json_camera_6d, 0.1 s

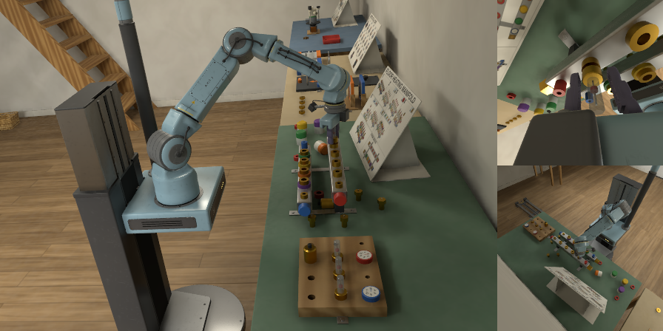R 290 -101 1561, 11 89 44, -53 43 -73, 37. Base. Camera 1591, -11 -89 -44
{"arm": {"position": [0.290, -0.101, 1.561], "rotation": [0.839, 0.160, -0.520, -0.534, 0.428, -0.729], "gripper": 0.037}, "base": [0.000, 0.000, 0.000]}

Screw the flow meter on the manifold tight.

{"arm": {"position": [0.283, -0.102, 1.563], "rotation": [0.989, -0.047, -0.140, -0.104, 0.450, -0.887], "gripper": 0.037}, "base": [0.000, 0.000, 0.000]}
